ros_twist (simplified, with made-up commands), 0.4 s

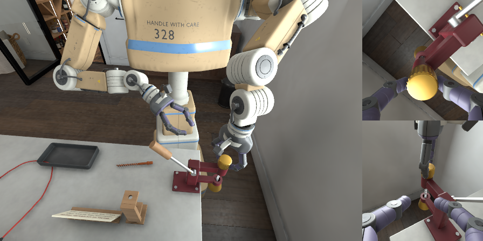R 355 -5 221, 58 70 -42, 77 -64 0, 32, tips 0 -25 146, 0 24 146. L 465 107 173, 0 0 -100, -80 -61 0, 31, tips 0 24 145, 0 -23 146. Base. Camera 724 -80 619, -71 11 -70, 11 99 4

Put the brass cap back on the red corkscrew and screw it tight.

right_twist: {linear: {x: 0.000, y: 0.000, z: 0.000}, angular: {x: 0.00, y: 0.00, z: 0.00}}
right_gripper: {position: 0.032}
right_thumb: {thumb_x: 0.000, thumb_y: 0.000, thumb_z: 0.000}
right_index: {index_x: 0.000, index_y: 0.000, index_z: 0.000}
left_twist: {linear: {x: 0.001, y: -0.001, z: 0.001}, angular: {x: 0.01, y: 0.00, z: -0.60}}
left_gripper: {position: 0.016}
left_thumb: {thumb_x: 0.000, thumb_y: 0.000, thumb_z: 0.000}
left_index: {index_x: 0.000, index_y: 0.000, index_z: 0.000}
cmd_vel: {linear: {x: 0.000, y: 0.000}, angular: {z: 0.000}}
